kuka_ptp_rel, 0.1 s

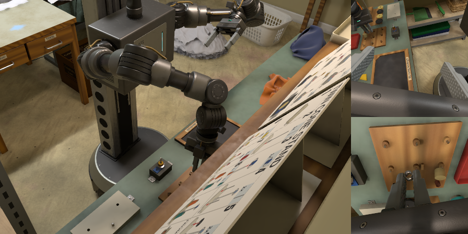R joints 124 20 -138 86 -70 26 -130, 596 -324 97, 3 -24 -97, 100 10 0, 13. L joints 86 43 -38 125 -65 32 -104, 397 89 309, -9 -87 -48, -89 29 -36, 110. Torso joints 581. Base. Camera 913 -952 980, -41 61 -68, 81 58 4

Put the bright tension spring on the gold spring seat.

R: PTP_REL {A1 0.47, A2 3.18, A3 1.35, A4 1.91, A5 0.69, A6 0.58, A7 1.72}
R: GRIP(9.5)
L: PTP_REL {A1 -0.02, A2 0.05, A3 0.03, A4 0.02, A5 0.02, A6 0.03, A7 -0.01}
